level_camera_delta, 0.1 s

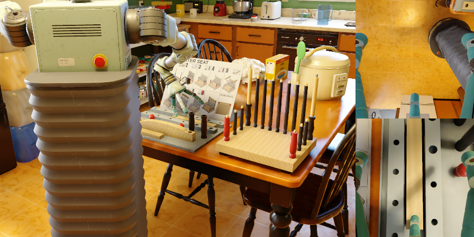R 36 638 1748, 49 80 -35, -83 30 -48, 142, tips 0 -82 147, 71 41 147, -73 42 145. L -552 249 1763, 0 100 0, 100 0 -2, 142, tips 0 82 147, 71 -41 147, -71 -41 147. Base. Camera 712, -1 36 93, 100 2 0

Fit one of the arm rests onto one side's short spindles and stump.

R501483500500500500500t500499500i500500500m502499501 L500500500500500500500 B500500500
